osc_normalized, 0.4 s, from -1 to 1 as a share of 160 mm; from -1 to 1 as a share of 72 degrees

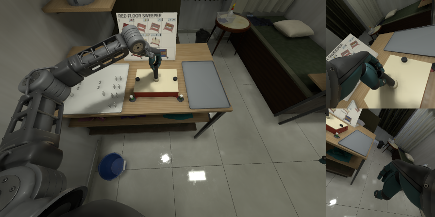R 451 -408 1076, 0 0 -100, 95 30 0, 36, tips 15 21 124, 24 72 126, 6 72 125, -10 41 66. L 643 323 1008, 0 1 -100, -100 6 0, 19, tips 16 -31 123, 24 -65 125, 5 -64 124, -10 -40 59. Base. Head 29 61. Camera 217 32 1443, 42 23 -88, 49 -87 0

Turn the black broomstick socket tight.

[0.000, 0.000, 0.000, 0.000, 0.000, 0.000, 0.24, 0.000, 0.000, 0.000, 0.000, 0.000, 0.000, 0.000, 0.000, 0.000, 0.000, 0.000, 0.000, 0.000, 0.007, 0.001, 0.004, 0.001, -0.544, 0.92, -0.006, 0.032, 0.016, 0.003, -0.016, 0.011, 0.005, -0.015, 0.010, 0.000, -0.008, -0.014, 0.000, 0.000, 0.000, 0.000, 0.000]
